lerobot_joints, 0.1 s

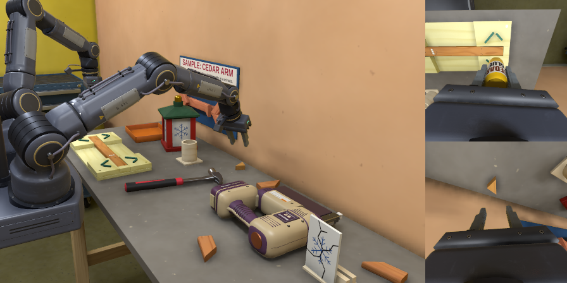R joints -11 68 -1 44 -13 44 -15, 752 -52 967, 44 21 -87, -47 88 -2, 45. L joints 29 14 -8 93 -16 62 -36, 370 493 1041, 0 0 -100, 10 100 0, 40. Torso joints 569. Base. Camera -51 -1170 1411, 50 81 -31, 85 -52 1
{"right_j1.pos": -11.0, "right_j2.pos": 68.1, "right_j3.pos": -1.4, "right_j4.pos": 44.5, "right_j5.pos": -13.2, "right_j6.pos": 43.5, "right_j7.pos": -14.7, "right_grip.pos": 41, "left_j1.pos": 29.3, "left_j2.pos": 14.1, "left_j3.pos": -8.0, "left_j4.pos": 93.1, "left_j5.pos": -16.1, "left_j6.pos": 61.7, "left_j7.pos": -36.2, "left_grip.pos": 37, "t1.pos": 569.3, "forward.pos": 0.0, "left.pos": 0.0, "turn_left.pos": 0.0}

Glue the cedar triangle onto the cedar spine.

{"right_j1.pos": -10.0, "right_j2.pos": 69.8, "right_j3.pos": -1.7, "right_j4.pos": 43.5, "right_j5.pos": -12.6, "right_j6.pos": 41.6, "right_j7.pos": -13.1, "right_grip.pos": 41, "left_j1.pos": 29.3, "left_j2.pos": 14.0, "left_j3.pos": -8.0, "left_j4.pos": 93.1, "left_j5.pos": -16.1, "left_j6.pos": 61.7, "left_j7.pos": -36.2, "left_grip.pos": 33, "t1.pos": 569.4, "forward.pos": -0.1, "left.pos": -0.1, "turn_left.pos": 0.0}
